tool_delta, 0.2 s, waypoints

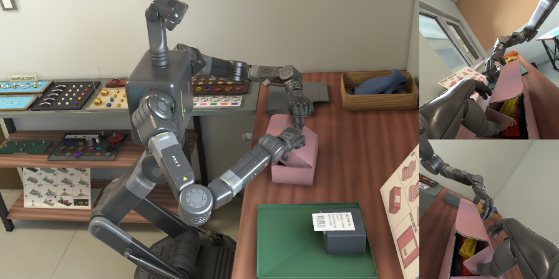R 187 958 1448, 20 87 44, 55 -48 69, 66, tips 14 5 124, 24 87 125, 6 85 125, -10 41 61, -21 40 55. L 227 956 1594, -4 87 -50, -14 49 86, 58, tips 14 -9 125, 24 -83 125, 6 -81 125, -10 -41 60, -21 -40 54. Base. Camera 1083, -5 52 85, 99 10 0

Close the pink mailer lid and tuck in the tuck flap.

R502495508498496496498t501502500i499498500m500500500r500500503l500500501 L501506508501496504499t500499500i500501500m500499500r500500503l500500502 B499500500
